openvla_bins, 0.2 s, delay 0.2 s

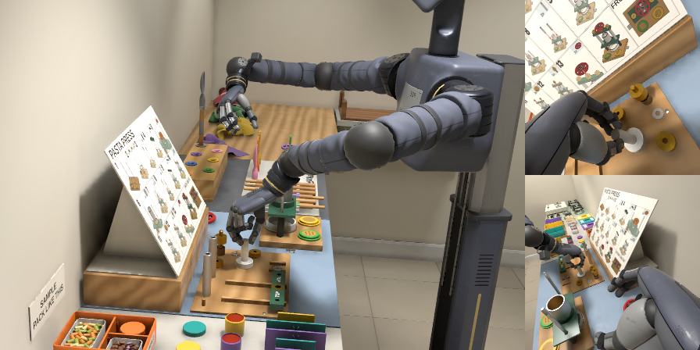R -50 -138 1903, 44 87 -21, -69 18 -70, 62, tips 14 8 124, 24 85 125, 6 85 125, -10 40 66, -22 39 60. L -39 151 1601, -5 97 23, 100 3 9, 10, tips 15 -35 124, 24 -60 125, 6 -60 126, -10 -40 63, -21 -39 57. Base. Camera 1521, 6 -95 -31

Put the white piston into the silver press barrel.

128 128 128 128 128 128 165 128 128 128 128 128 128 128 128 128 128 128 128 128 128 128 127 101 130 128 128 128 0 128 128 128 128 128 128 128 128 128 128 128 127 128 128 127 128 128 128
